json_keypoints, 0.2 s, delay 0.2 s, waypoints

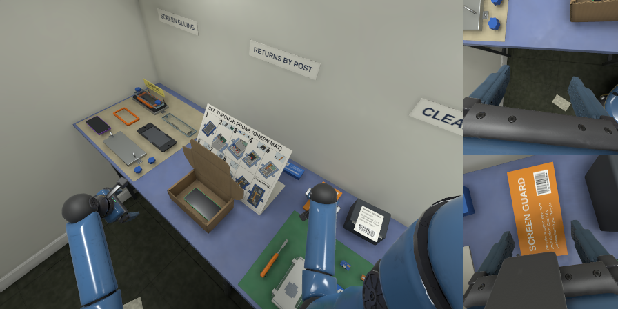R 434 -482 48, 27 -43 -86, -85 -53 0, 94. L 581 235 129, 50 -18 -85, -80 -47 -37, 94. Base. Camera 107 -22 829, 64 -18 -75, -27 -96 0
{"right": {"points": [401.8, -430.8, 151.7, 482.6, -452.3, 48.5, 385.6, -512.1, 48.0]}, "left": {"points": [521.2, 256.5, 231.1, 534.9, 208.2, 108.0, 626.5, 261.4, 150.2]}, "base": [0.0, 0.0, 0.000]}

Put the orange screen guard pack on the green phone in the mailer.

{"right": {"points": [401.7, -433.6, 147.9, 482.6, -455.5, 44.9, 386.2, -516.3, 45.1]}, "left": {"points": [520.9, 257.1, 231.9, 534.6, 208.8, 108.9, 626.2, 262.0, 151.1]}}
